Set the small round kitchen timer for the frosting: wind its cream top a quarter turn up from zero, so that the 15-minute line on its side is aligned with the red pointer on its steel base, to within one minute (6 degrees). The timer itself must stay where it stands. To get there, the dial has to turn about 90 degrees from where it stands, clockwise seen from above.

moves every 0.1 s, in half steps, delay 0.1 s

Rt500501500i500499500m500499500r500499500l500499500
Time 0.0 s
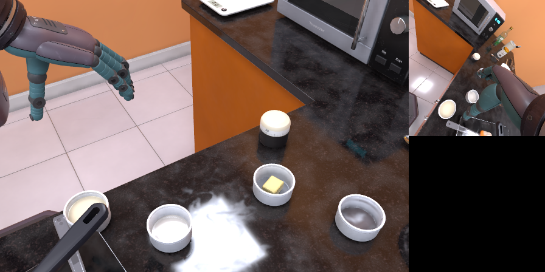C543 R454577350500600500586500552096t515488623i521606624m504606625r487607622l472604602e377490392

R514502509t500504501i500498501r500497500l500498501
R540508524500498500500t500518504i500490503m500493501
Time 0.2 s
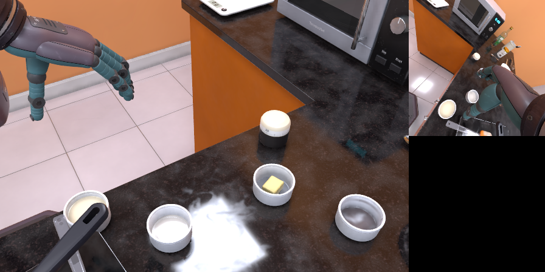C543 R454577350500600500586500552096t515489623i521605625m504606625r487606622l472603603e377490392

R573516543500496500500t500501501i500499501m500498500l500498501
R599524557t500496499l500499501
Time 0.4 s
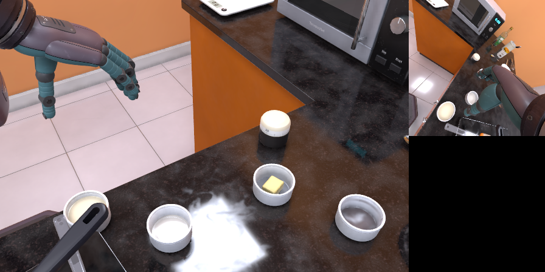C543 R457578352500600500585500552088t515498626i521600626m504602626r488604622l472602603e378490391

R614528566500494500500
R621530569l500501500
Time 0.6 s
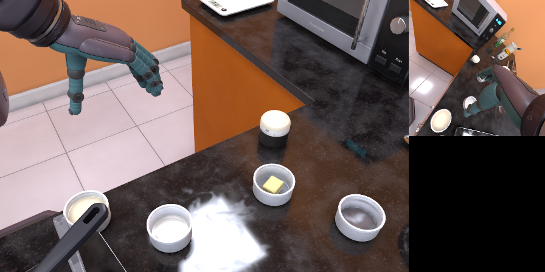C543 R466580357499600500585501553095t515492624i521601626m504603625r488604622l472602604e381491389

R623532570500494498500
R621534571500494498500
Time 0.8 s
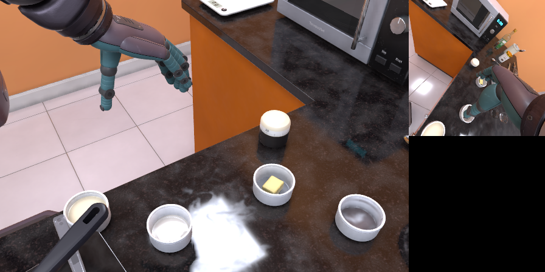C543 R476583362499600500584501555096t515491624i521601626m504604625r488604622l472602604e386492387

R621538571500494498500
R619540571500494498500
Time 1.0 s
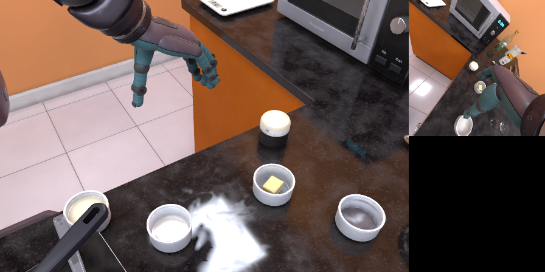C543 R486586368499600500583501556096t515490624i521601626m504604625r487604622l472601604e393494385

R619544569
R617546570501494498500
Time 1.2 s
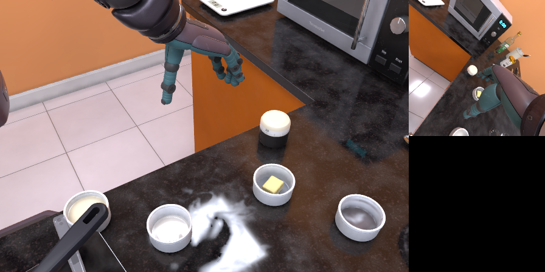C543 R496589374499600500582501557096t515490624i521601626m504604625r487604622l472601604e400497384

R616552568
R614556566500494498500
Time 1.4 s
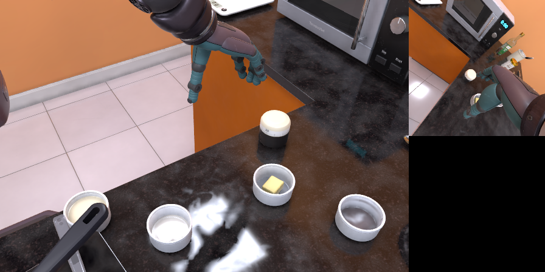C543 R506593379499600500581500559096t515490624i521601626m504604625r487604622l472601604e408500383

R609566563500494500500
R604574560500494498500
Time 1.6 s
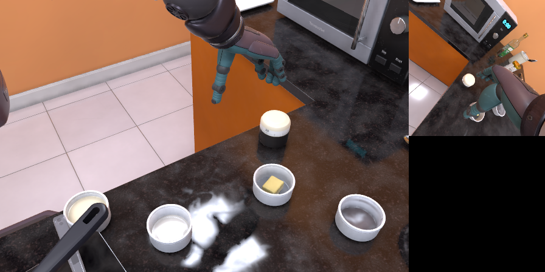C543 R515598385499600500580500560096t515490624i521601626m504604625r487604622l472601604e416505383

R590578551
R569574542500496498500
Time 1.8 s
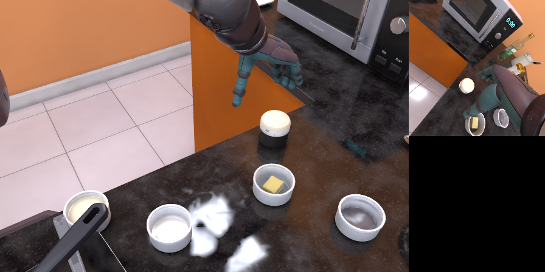C543 R524604390499600500579501561096t515490624i521601626m504604625r487604622l472601604e425511383

R546560528
R526542516
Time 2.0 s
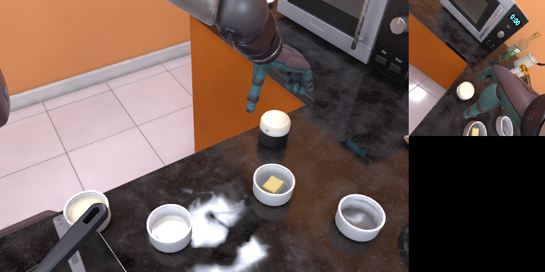C543 R530610393499600500578501562096t515490624i521601626m504604625r487604622l472601604e431517384

R512524507
hold
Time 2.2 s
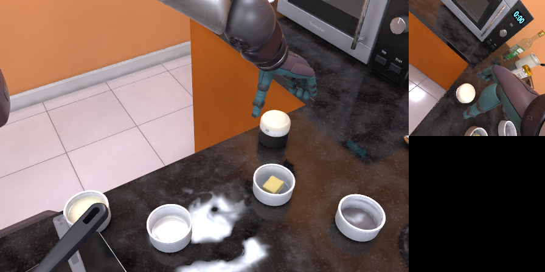C543 R532614394499600500578501563096t515490624i521601626m504604625r487604622l472601604e435521384

hold
hold
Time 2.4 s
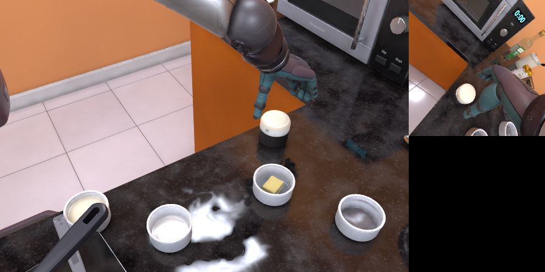C543 R533615394500600500578500563096t515490624i521601626m504604625r487604622l472601604e436522384

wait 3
R496496499
hold
hold
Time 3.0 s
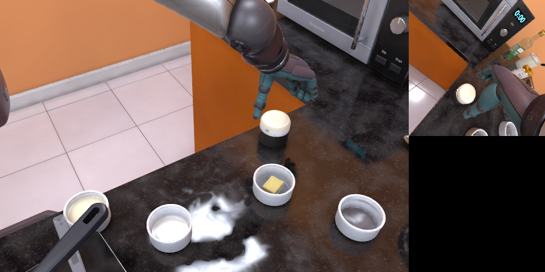C543 R533615394500600500578500563096t515490624i521601626m504604625r487604622l472601604e436522384

R496498501
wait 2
R495518505t500507501i500498500m500495500r500495500l500496502
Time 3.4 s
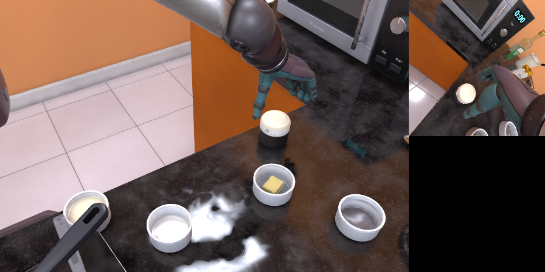C543 R532615394500600500578500563096t515490624i521601626m504604625r487604622l472601604e435522384

R494540508i500498500
R492558510i500500499m500495500r500495500l500497502
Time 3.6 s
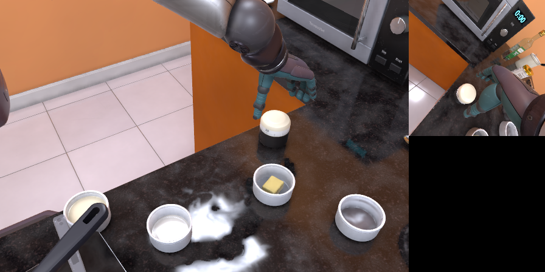C543 R532616395500600500578500563090t515495625i521598627m504601625r488601622l472598605e435522384

R494560508t500502500m500496500r500496500
R495548503i500504498
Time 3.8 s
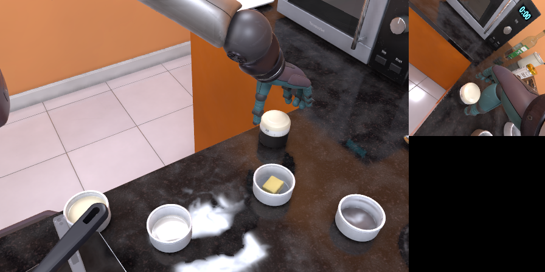C543 R532621396500600500578500563084t515497625i521595627m504598625r488598622l472597606e437524383

R496534501i500504498
Rt500504500i500506498m500499500
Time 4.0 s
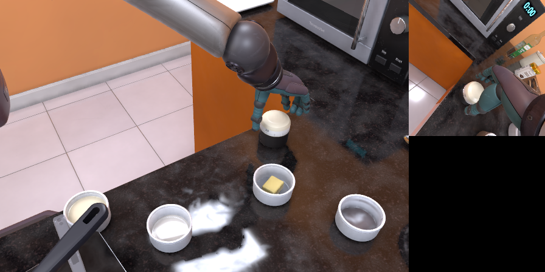C543 R532625396500600500578500563082t515498625i521595627m504596625r488596622l472597606e438526383

Rt500516501i500499500m500496500
Rt500499499i500504498m500499500
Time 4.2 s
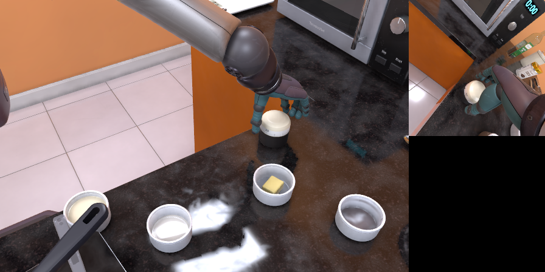C543 R532627396500600500578500563080t515501625i521596627m504595625r488596622l472597606e439527382

Rt500494499m500501500
hold
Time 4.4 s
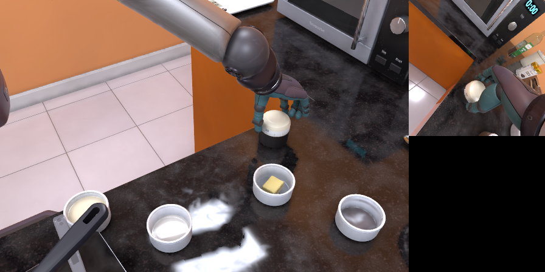C543 R532627396500600500578500563075t515504625i520594628m504594625r488596622l472597606e439527382

hold
Rt500511500i501497498m500488500r500488500l500493503
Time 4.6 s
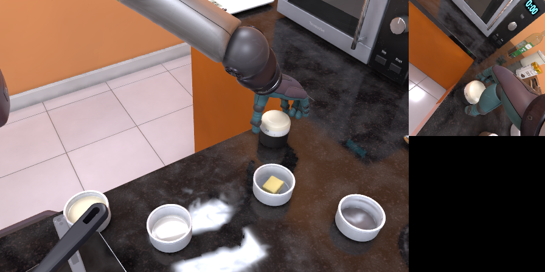C543 R532627396500600500578500563081t515499624i520595627m504595625r488596622l472597606e439527382

Rt500512500i501501499l500501499
Rt500512500i500509498m500488500r500488500l500504498
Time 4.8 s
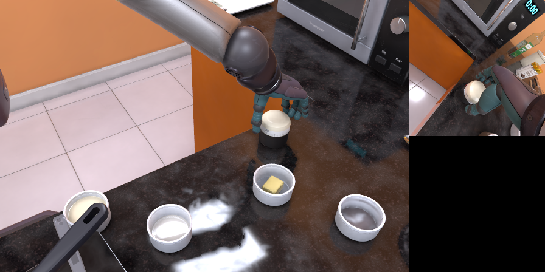C543 R532627396500600500578500563071t515505625i521593627m504588625r488589622l472594608e439527382

Rt500511500m500489500r500489500
Rt500502500i500499500m500500499r500503500l500498501
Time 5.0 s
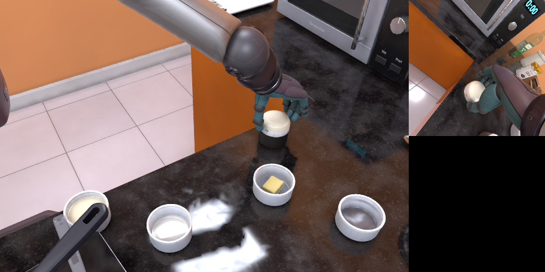C543 R532627396500600500578500563066t515511624i521601626m504583626r488582622l473595607e439527382

Rt500511499i500489502m500498499l500498501
Rt501523497i500484502m500495499l500498501
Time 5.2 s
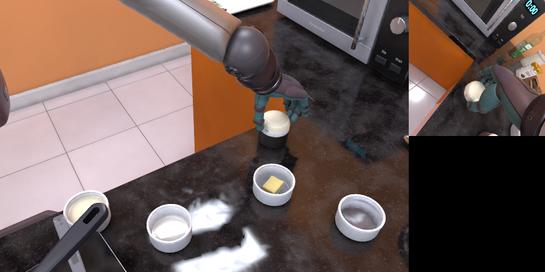C543 R532627396500600500578500563065t515511625i521599626m504584625r488582622l473594607e439527382

Rt501526496i500485501m500491499l500498501
Rt501524495i500489500m501486498r500499500
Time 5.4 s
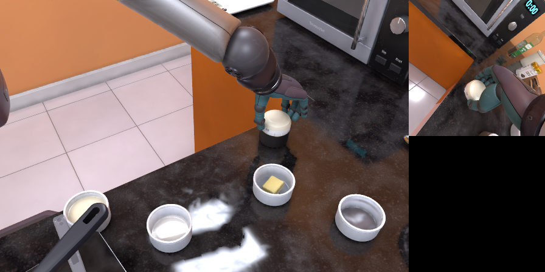C543 R532627396500600500578500563056t516517624i521588627m504587626r488586622l473593608e439527382

Ri500491499m501481497r500497500
Rt500522495r500496500l500498501
hold
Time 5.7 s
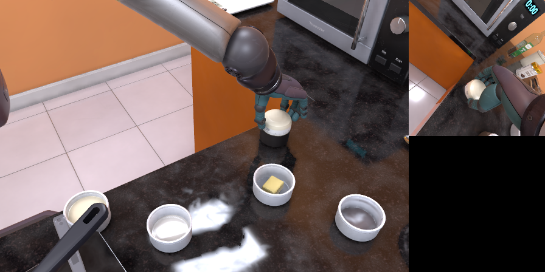C543 R532627396500600500578500563053t516518624i521585627m504587626r488584622l472592608e439527382

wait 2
R498502500
R498508500500502500500
R498514500500514500500
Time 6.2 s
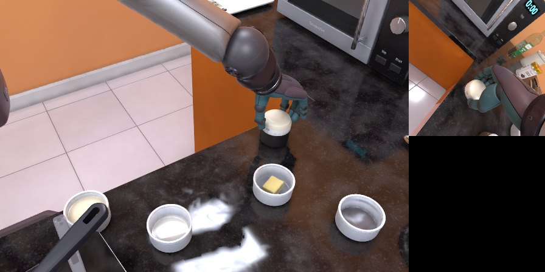C543 R532627396500600500578500563053t516517624i521585627m503586626r488583622l472590609e439527382

R498518500500532500500t499524495i499494500l500499500
R499516502500552502500
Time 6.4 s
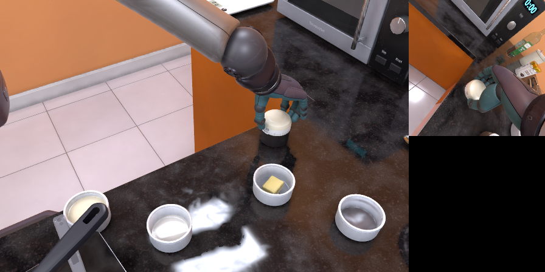C543 R532627396500600500580500560053t516517624i521584627m504586625r488582622l472590609e439527382

R499514502500570502500
R499512502500584502500t499524494l500498501
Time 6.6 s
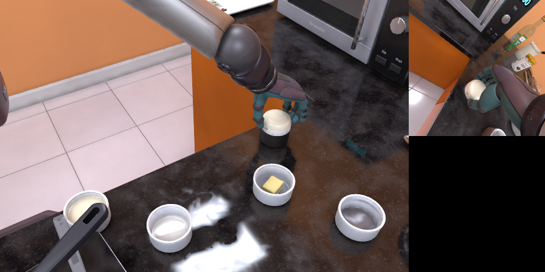C543 R532627396500600500588500547053t516517624i521584627m504586625r488582622l472589609e438525385

R499512502500590502500
R498512500500592502500
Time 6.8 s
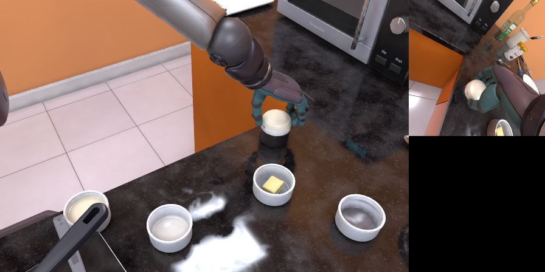C543 R532627397500600500597500525053t516517624i521585627m504586625r488582622l472588609e437522392

R498512499499592502500t499524495l500501500
R498512499498592500500i499493500r500496500
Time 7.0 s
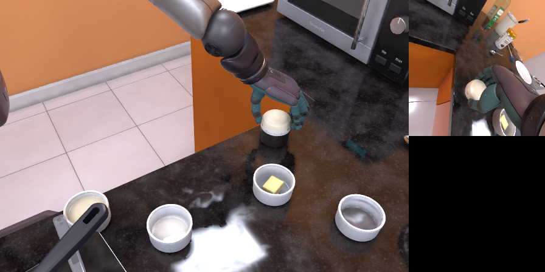C543 R533627397500600501600500500053t516517624i521585627m504586625r488583622l472587610e437521404

R498512499498594500500
R498512499499594502500t501525494m501486498
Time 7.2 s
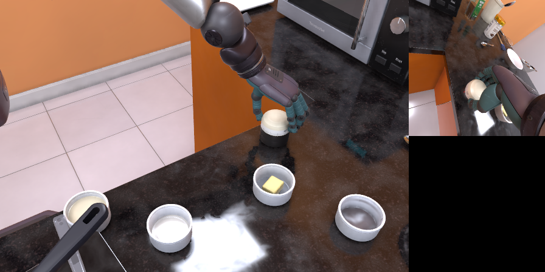C543 R533627397500600500597500474053t516517624i521585627m504587625r487582622l472588610e436525420

R497512497500594502500r500498500
R497512497499586502500
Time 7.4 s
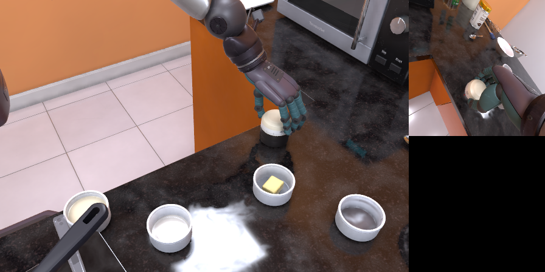C543 R533627397500600501587500450053t517518624i521585627m504587625r487582622l472588610e436533436

R497514497498572500500
R497514497499552502500
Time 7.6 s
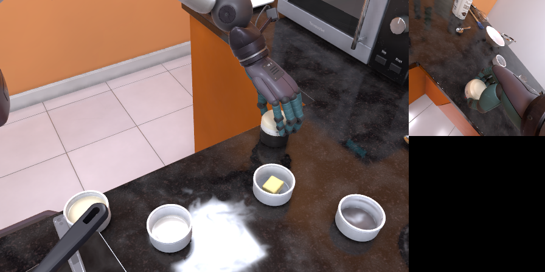C543 R534627397501600500573500431053t518518624i521586627m504587625r487582622l472588610e435544446

hold
Rt498523495
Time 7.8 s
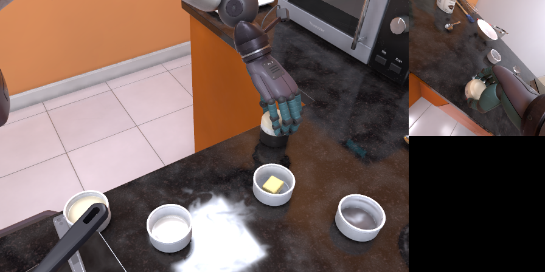C543 R534627397501600499562499422053t518518624i521586627m504587625r487582622l472588610e435551450

hold
hold
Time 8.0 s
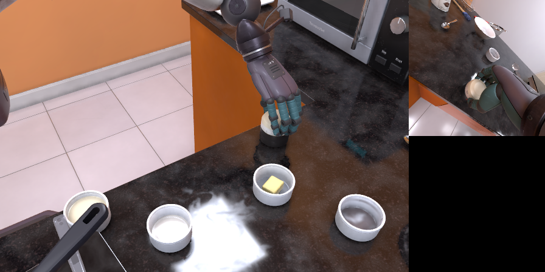C543 R534627397501600499560499420053t518518624i521586627m504587625r487582622l472588610e436552451

hold
R496506499t499512498i500496500m500492500r500499500
R496500501t500501500i500499500m500499500r500499500l500501500
R496496501t500498500i500502500m500502500r500502500l500502499
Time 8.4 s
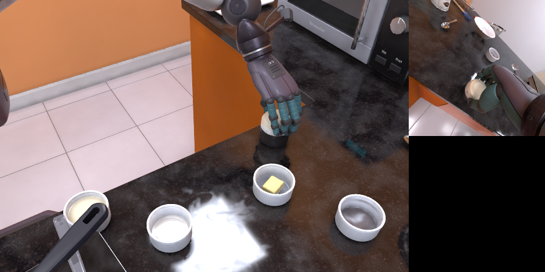C543 R534627397500600499560499420054t518518624i521586627m504588625r487582622l472588610e436553451

R496490501t500496500i500504501m500504500r500504500l500504499
R498472500t499483500i500511500m500510500r500511500l500509496
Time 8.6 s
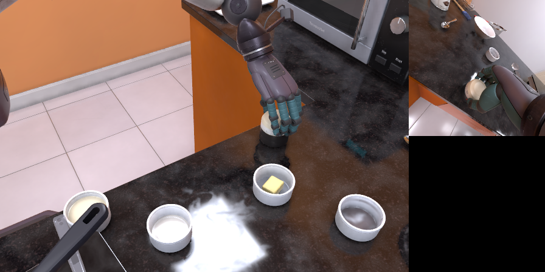C543 R534627397500600499560500420056t518517624i522587627m504589625r487583622l472588609e436553451

R498452499t499475500i499512499m500519500r500520500l500512495
R500428498t498478499i499512497m500514499l500511495
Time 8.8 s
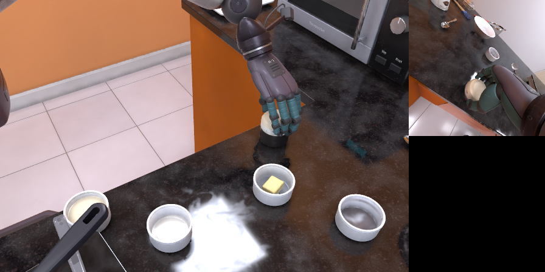C543 R534626397500600500560500420067t517511624i522593627m504594625r487588622l472593608e435552450

R498412499t498487499m500506500r500510499
R498400500i500504499r500505499l500503498
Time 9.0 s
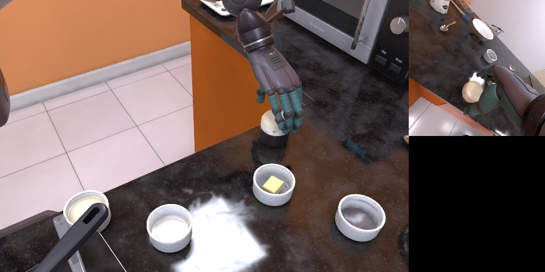C543 R534621397500600500559500420096t516493624i521602626m504606625r487602622l472601604e435549450

R498398499
R500416498e490470492
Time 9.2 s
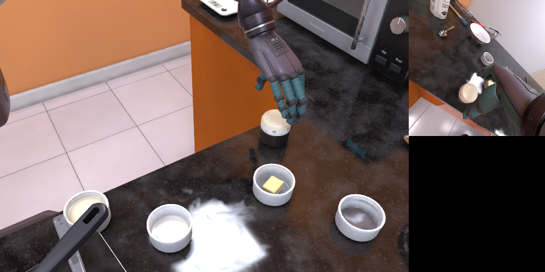C543 R534613398500600500560500420096t515489623i521603625m504607625r487605622l472603603e433545449

R500438498e495484495
R500466498e498494499
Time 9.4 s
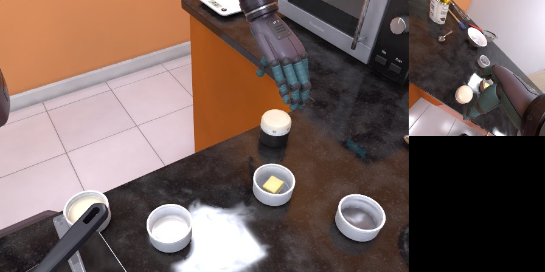C543 R534605398500600500560500420096t515488623i521605624m504607626r487607621l473601604e432542448

R498484499
hold
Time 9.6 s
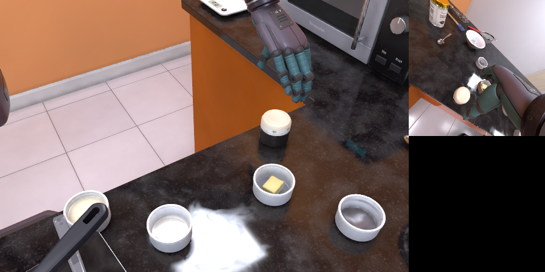C543 R534602397500600500559500420096t515488623i521605624m504607626r487607621l473601604e432541448

hold
hold
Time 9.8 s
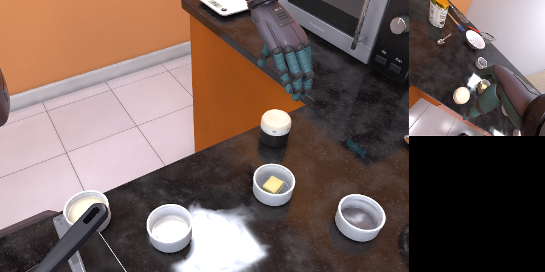C543 R534601397500600500559500420096t515488623i521605624m504607626r487607621l473601604e432541448

hold
hold
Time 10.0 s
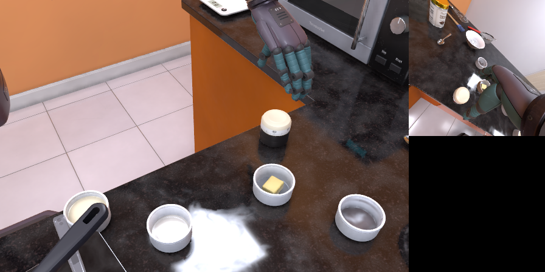C543 R534601397500600500559500420096t515488623i521605624m504607626r487607621l473601604e432541448

hold
R500500498
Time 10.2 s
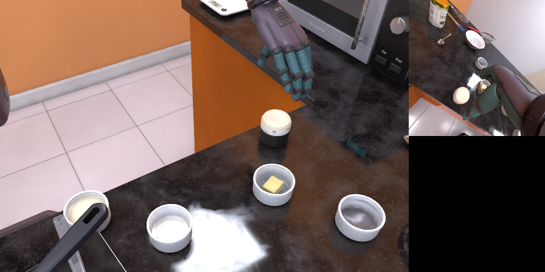C543 R534601397500600500559500420096t515488623i521605624m504607626r487607621l473601604e432540448

hold
hold
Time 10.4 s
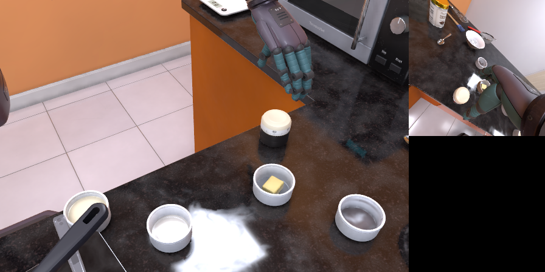C543 R534601397500600500559500420096t515488623i521605624m504607626r487607621l473601604e432541448

hold
hold
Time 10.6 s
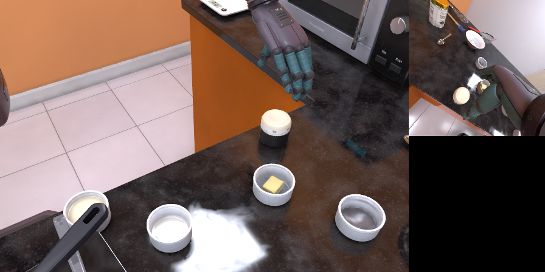C543 R534601397500600500559500420096t515488623i521605624m504607626r487607621l473601604e432541448

hold
hold
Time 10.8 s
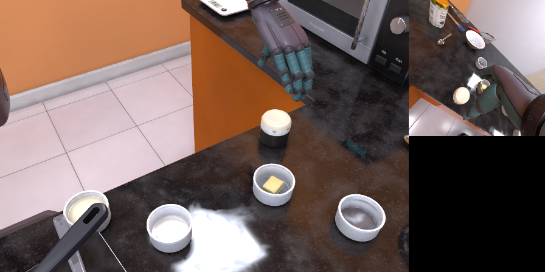C543 R534601397500600500559500420096t515488623i521605624m504607626r487607621l473602604e432541448

hold
hold
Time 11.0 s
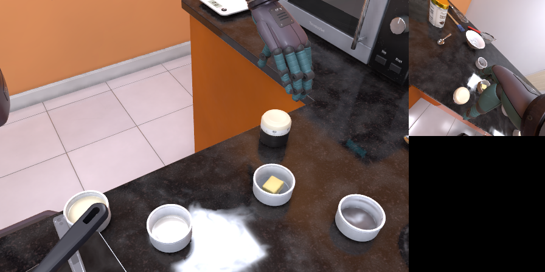C543 R534601397500600500559500420096t515488623i521605624m504607626r487607621l473602604e432541448

hold
hold
